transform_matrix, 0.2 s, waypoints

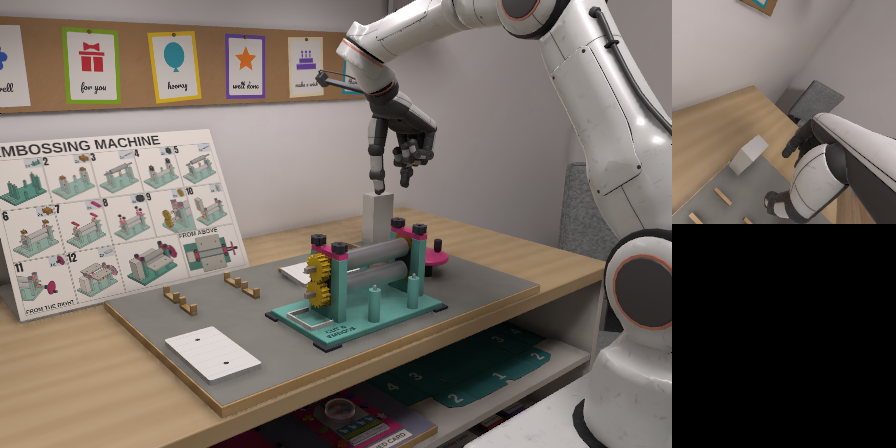R 716 -230 168, 0 0 -100, 19 -98 0, 43, tips 22 22 177, 22 111 178, 9 62 105, -14 57 94, -30 55 84. Base. Camera -160 634 415, 75 -61 -27, -63 -78 2
matrix: 0.982 0.190 -0.003 0.716 0.190 -0.982 0.004 -0.230 -0.003 -0.004 -1.000 0.168; gripper: 0.043; thumb: 0.022 0.022 0.177; index: 0.022 0.111 0.178; middle: 0.009 0.062 0.105; ring: -0.014 0.057 0.094; little: -0.030 0.055 0.084
base: 0.000 0.000 0.000

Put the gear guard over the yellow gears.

matrix: 0.998 0.066 -0.003 0.750 0.066 -0.998 -0.004 -0.243 -0.003 0.003 -1.000 0.164; ring: -0.014 0.057 0.093
